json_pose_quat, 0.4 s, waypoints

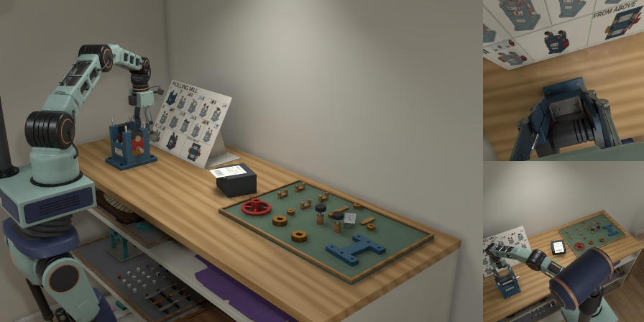R 559 415 106, 0 0 -100, 1 -100 0, 78. Base. Camera -521 -1541 830, 59 72 -36, 77 -63 -1
{"arm": {"position": [0.559, 0.415, 0.106], "rotation": [0.001, 1.000, 0.004, 0.001], "gripper": 0.078}, "base": [0.000, 0.000, 0.000]}

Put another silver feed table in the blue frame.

{"arm": {"position": [0.558, 0.415, 0.127], "rotation": [0.000, 1.000, 0.004, 0.002]}}
